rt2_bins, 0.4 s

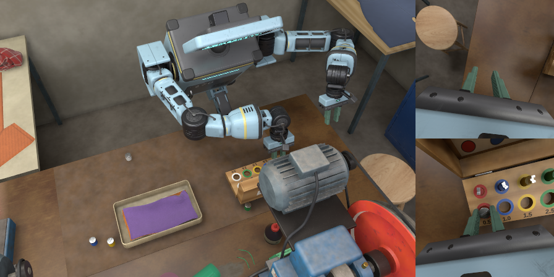R 568 94 40, 26 0 -97, 0 -100 0, 23. L 511 360 113, 26 0 -96, 0 -100 0, 32. Base. Camera 1249 -464 1239, -58 22 -78, 37 93 -1

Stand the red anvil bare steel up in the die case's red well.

0 128 128 128 128 128 128 171 128 128 128 128 128 128 181 128 128 128
